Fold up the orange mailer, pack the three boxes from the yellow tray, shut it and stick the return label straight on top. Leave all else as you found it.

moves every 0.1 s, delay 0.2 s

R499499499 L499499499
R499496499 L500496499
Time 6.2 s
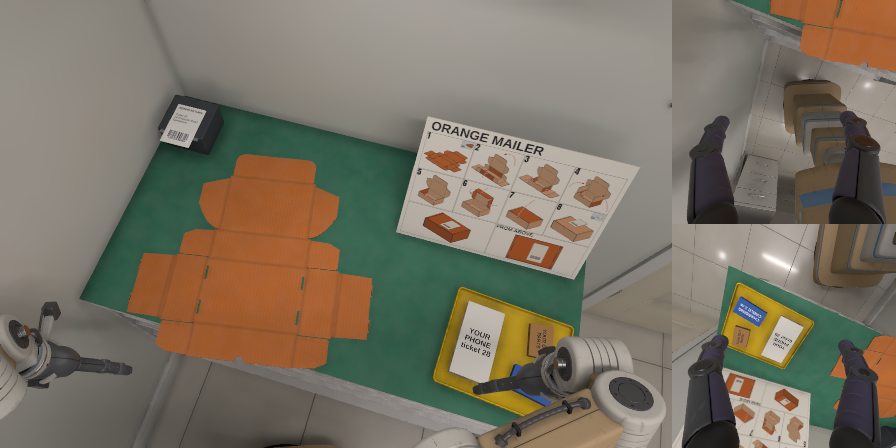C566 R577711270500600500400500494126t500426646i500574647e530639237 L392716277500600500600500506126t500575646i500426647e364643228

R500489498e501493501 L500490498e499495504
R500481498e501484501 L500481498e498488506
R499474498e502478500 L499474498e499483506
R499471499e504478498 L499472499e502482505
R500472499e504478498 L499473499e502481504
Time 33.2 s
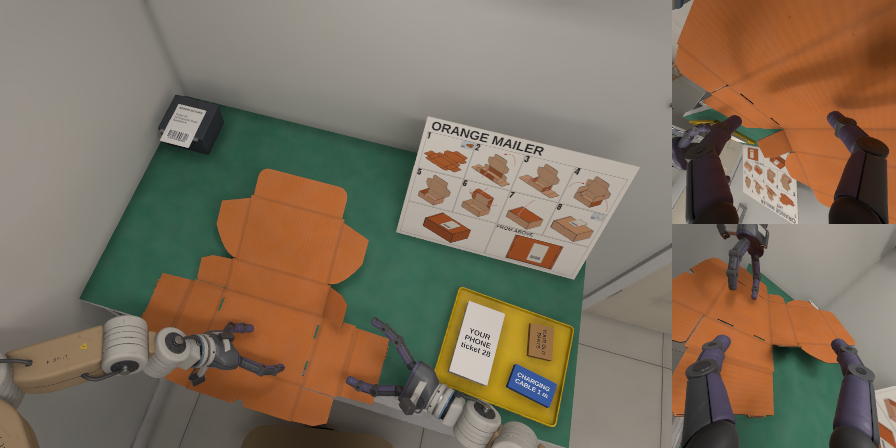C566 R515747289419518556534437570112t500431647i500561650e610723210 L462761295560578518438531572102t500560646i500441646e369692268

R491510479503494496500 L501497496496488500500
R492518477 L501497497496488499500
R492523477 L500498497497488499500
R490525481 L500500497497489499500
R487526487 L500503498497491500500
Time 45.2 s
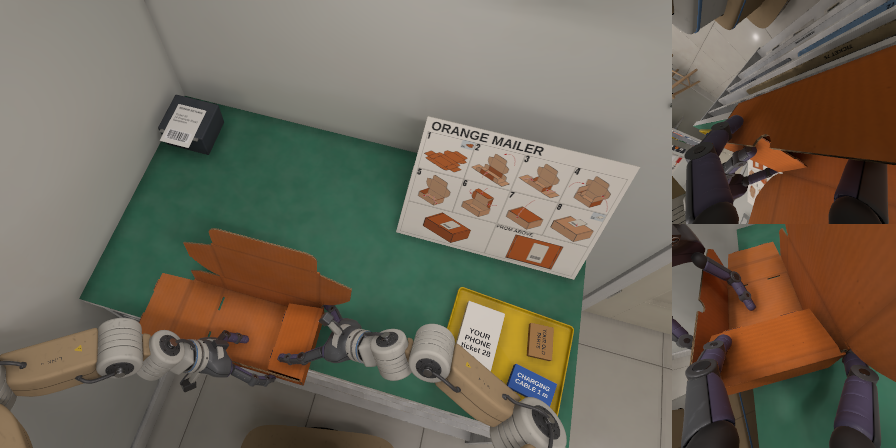C566 R484758304430563532553515584126t500429647i500574647e579721252 L459764290559580510443532575096t500557646i500443646e368690267

L497504497492504494500
L495503498490506491500
Rt500499500i500498500 L492502499488508488500
L492501500486507487500
R500502498500499499500 L493500501484505486500
L495500501484499487500
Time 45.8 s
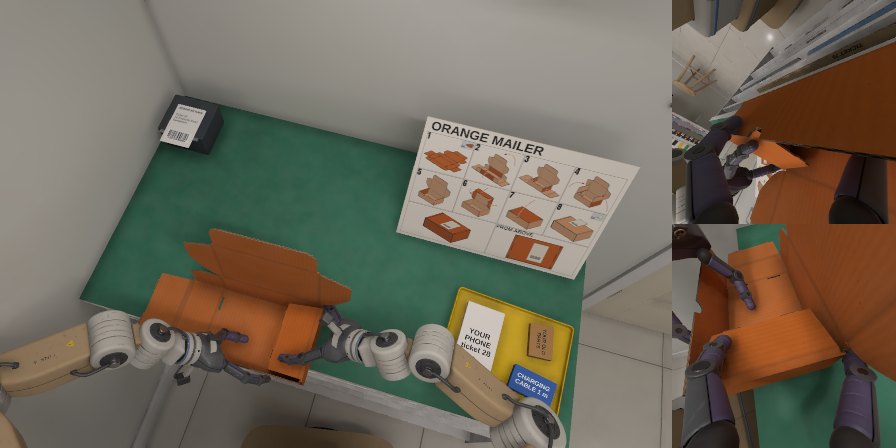C566 R484758304430564533553515584126t500429646i500575647e579720252 L457763291566575499452543577097t500556646i500442646e365690265

L498500501485493489500
L501501501485488492500
L503501501486485494500t500505500i500500501
L504501501488484497500t500507499i500497500
L505502501490483498500t500509499i500497500
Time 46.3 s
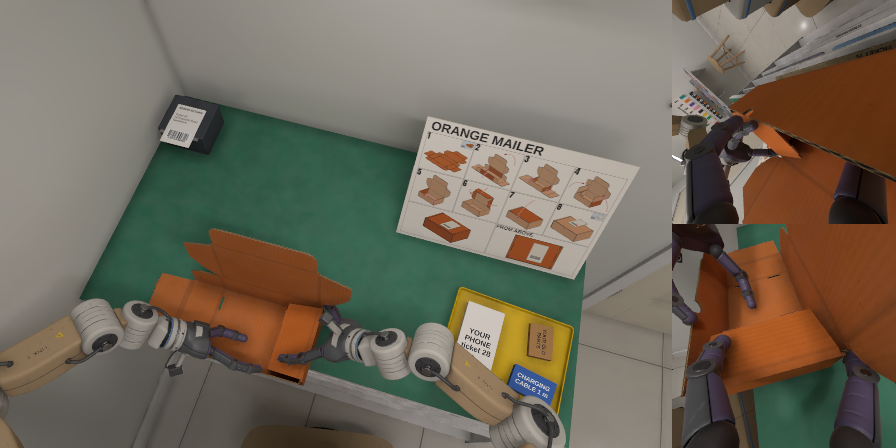C566 R484758304430564532552515584126t500429647i500574646e579720252 L455760293579560490459565564093t500554646i500444646e363694262

R500502498 L504502499493489499500t500510499
L503503497t500511499
Lt500512499
R501499499500500500500 L501499499500500500500t500513498
Lt500514498
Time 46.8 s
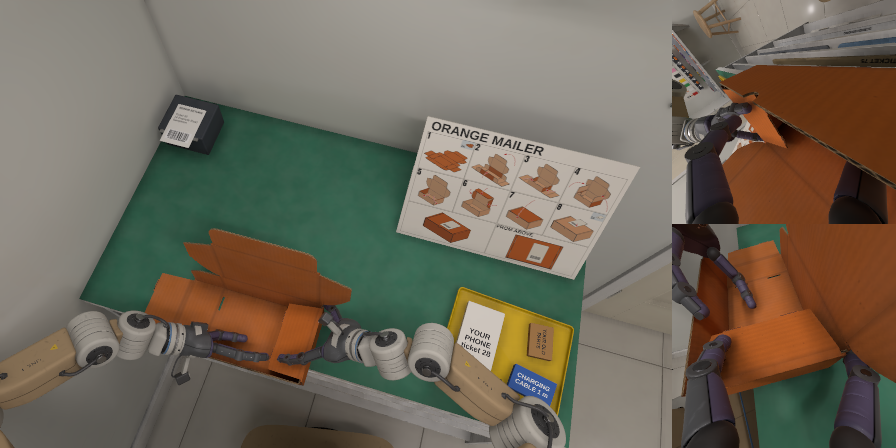C566 R484758304430564532552515584126t500429647i500574646e578720252 L456760296582558501449572546096t500554646i500441646e361696259

L500500500
Rt500501500 Lt500512498
Lt500513498
hold
L501504500497495501500
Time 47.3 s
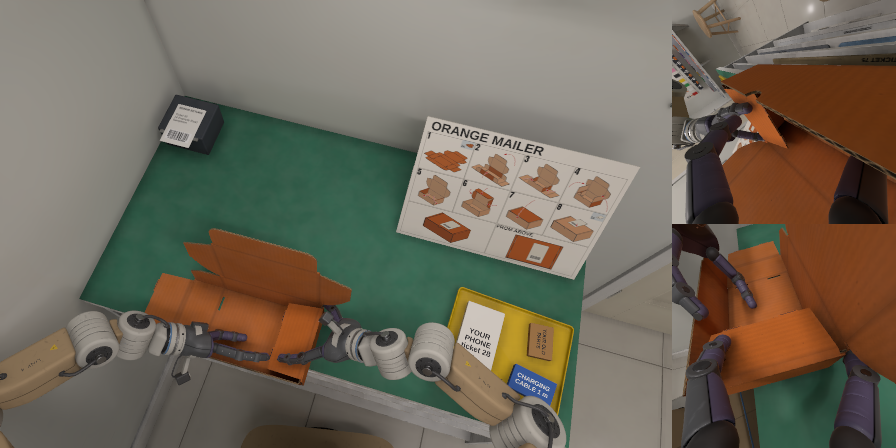C566 R484757304430564532553516584126t500429646i500574646e579720252 L457759296582558501449572547100t500558646i500441646e361696259

L503507501493488501500t500513497
L505508501492484502500t500514497
L506508501493483504500t500515497
L507508501494482505500t500516497
L508508501494482506500t500517496
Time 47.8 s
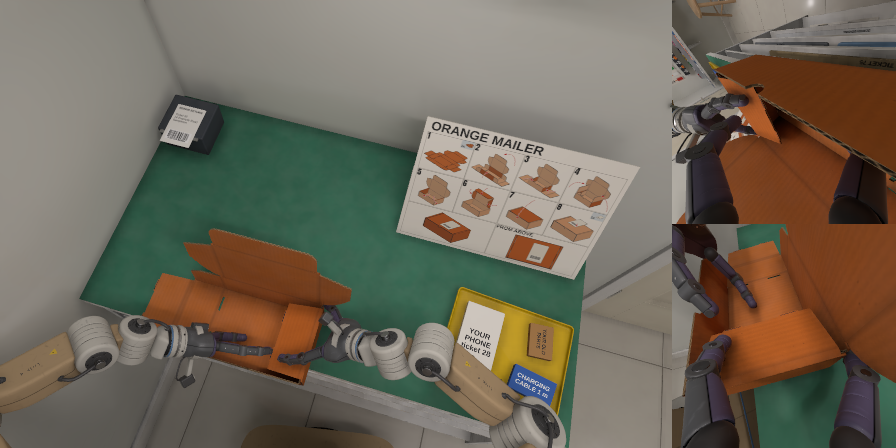C566 R484758304430564532552516584126t500429646i500574646e579720252 L458759298579560512440573533098t500556646i500441646e360697258

L509509501494485508500t500518496
L509510501494488510500t500519496
L510512500495492513500t500519497
L510513498496496516500t500519497
L510514497497499517500t500519496
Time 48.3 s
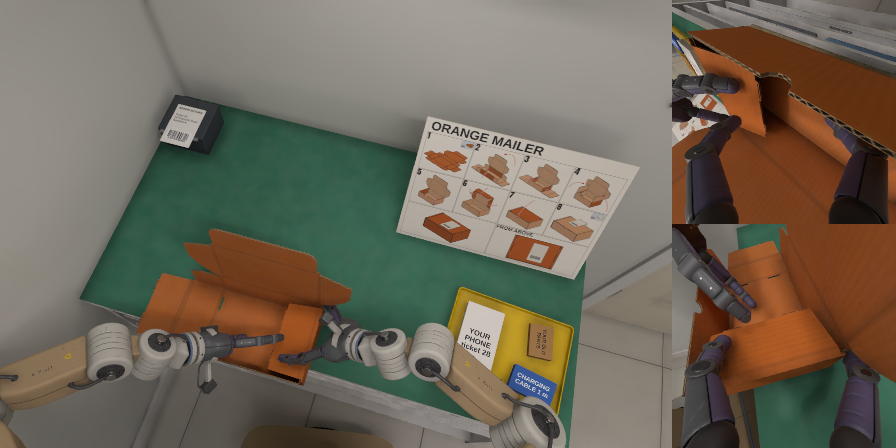C566 R484758304430564532552516584126t500429646i500574646e578720252 L460760300565571526424564512099t500557646i500441646e365697263

L508516496498500516500t500519496e540491527
Rt500497500i500499501 L506515495498501514500e535494521
Ri500501500 L503514495499501510500e526498513
L500512495499501505500e514503505
Rt500499500 Lt500516497e503506500
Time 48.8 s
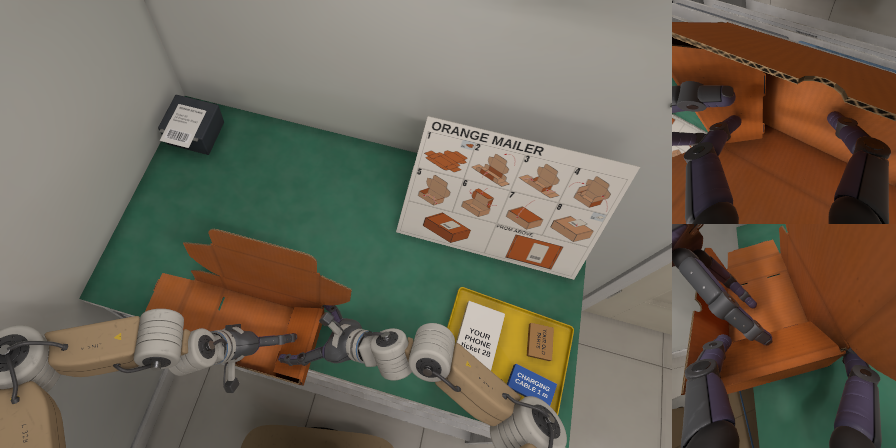C566 R484758304430564532552515584126t500429646i500574646e578720252 L465763301540588527408539508103t500560646i500441646e384690278

L497509496498500499500i500501501
L497509496498500499500t500515497
hold
L496510496t500514497
Rt500502500i500498500 Lt500513497
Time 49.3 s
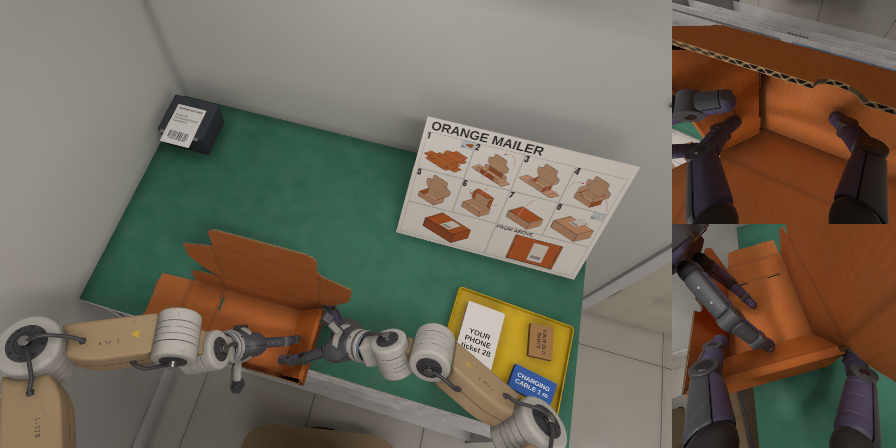C566 R484758304430564532552515584126t500426646i500574646e579720252 L466764300535590527406534509104t500562646i500441647e389689280

R501497499501499503500t500512500i500488500
R504495499503499506500i500488500 Lt500513497
R510492498505498510500t500510499i500501500
R517488496507496513500t500507499 Lt500513497
R524486492509496510500t500506500
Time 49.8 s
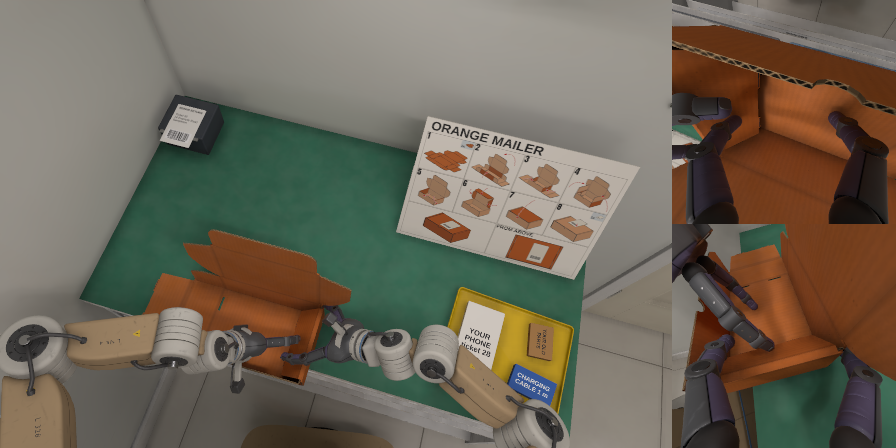C566 R485757304427561532551516584115t500435647i500567646e581721250 L465764300534590527406533509103t500561646i500441647e389689280

R529485489510496506500t500505500
R526483483509499499500t500505500 Lt500512497
R520482476508503492500t500505500
R511483474508504486500t500504500 Li500499500
R504486476508501482500t500503500
